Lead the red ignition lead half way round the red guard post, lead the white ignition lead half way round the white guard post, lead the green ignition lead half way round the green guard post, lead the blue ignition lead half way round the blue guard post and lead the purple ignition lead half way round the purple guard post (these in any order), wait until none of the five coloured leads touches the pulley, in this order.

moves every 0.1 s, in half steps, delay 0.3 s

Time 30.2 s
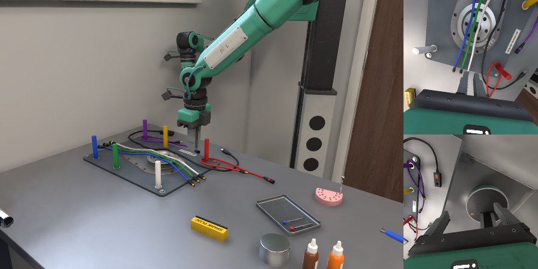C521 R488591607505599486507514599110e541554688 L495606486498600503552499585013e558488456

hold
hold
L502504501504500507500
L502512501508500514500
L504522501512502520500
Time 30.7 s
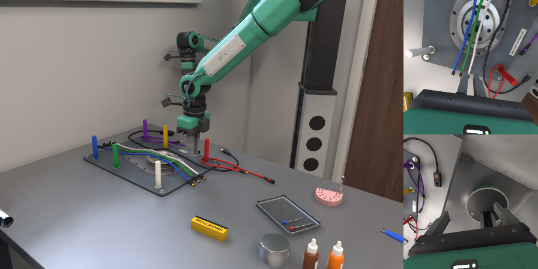C521 R488591607505599486507514599110e541554688 L495609486497600502552500585013e557488457

L502530501513502523500
L504540499509500518500
L502548501507500510500
L501544502504500505500
L501530502
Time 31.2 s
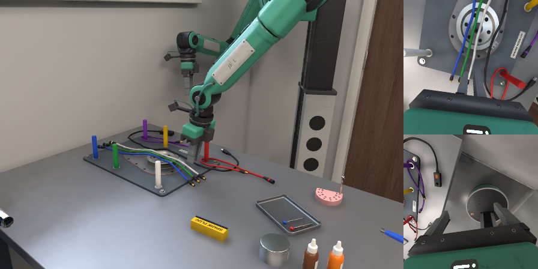C521 R488591607505599486506514599110e541554688 L495616485482598512553500585013e559490457

L502514501
hold
hold
hold
L502500501500500500487
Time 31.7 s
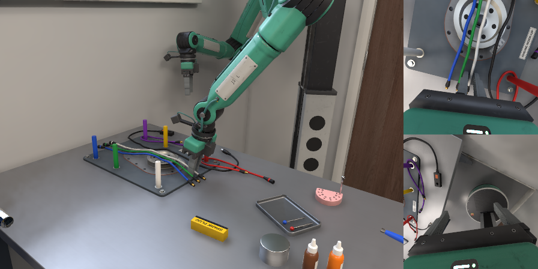C521 R488591607505599486506514599110e541554688 L495623486479597513553500585013e559496459

hold
hold
hold
hold
hold
L504488505500502500500
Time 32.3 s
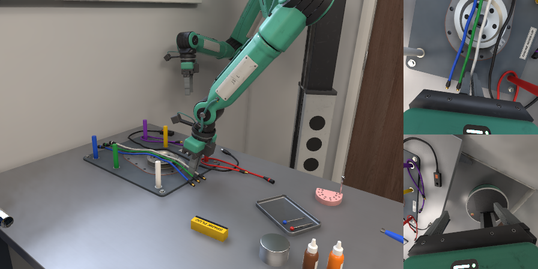C521 R488591607505599486506514599110e541554688 L495623485479597513553500585005e559496459

L504474505
L499458502498502501500
L499446504498504499500
L499440504
L499436504498504499500
L499422504498508499500
